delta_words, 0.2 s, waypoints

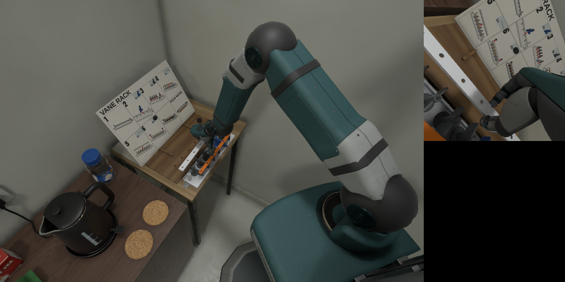R -38 774 613, 15 96 25, -85 0 52, 8, tips 15 30 124, 15 62 126, 6 44 65. Base. Camera 878, 0 79 62, 100 0 0

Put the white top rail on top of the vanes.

R right 21 near 12 tipaway 0 close 8t501507498i501493498m500500501 B500500500
